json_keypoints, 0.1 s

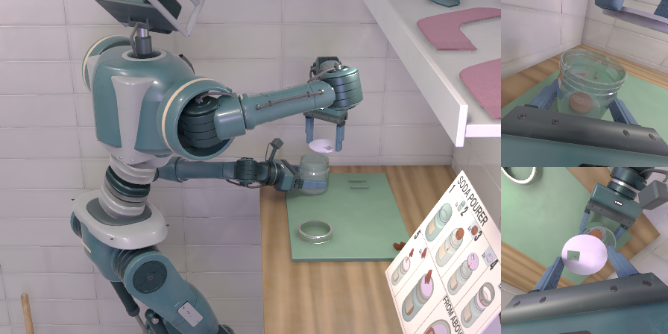R 498 -96 166, 0 1 -100, -34 94 1, 80. L 496 -63 48, 94 -25 -25, -26 -97 -1, 84. Base. Camera -697 -1532 961, 50 75 -42, 83 -56 -1
{"right": {"points": [497.2, -96.7, 285.7, 514.4, -142.8, 165.4, 480.7, -48.4, 166.1]}, "left": {"points": [383.6, -33.1, 78.1, 482.6, -112.9, 47.3, 509.2, -12.1, 47.9]}, "base": [0.0, 0.0, 0.000]}

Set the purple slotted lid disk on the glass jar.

{"right": {"points": [494.2, -70.7, 280.7, 525.2, -105.1, 160.4, 463.1, -34.0, 161.1]}, "left": {"points": [383.6, -33.0, 77.8, 483.8, -107.8, 46.8, 507.8, -16.9, 47.5]}, "base": [-0.3, 0.0, 0.000]}
